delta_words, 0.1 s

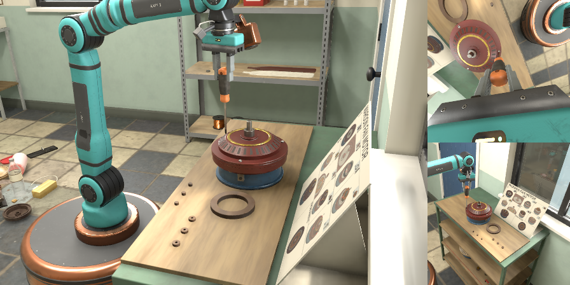R 17 331 1182, 0 100 0, -83 0 56, 31. Base. Camera 620, -1 41 91, 100 4 0

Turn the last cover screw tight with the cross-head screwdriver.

R right 1 down 3 near 1 ccw 24 close 31 B500500500
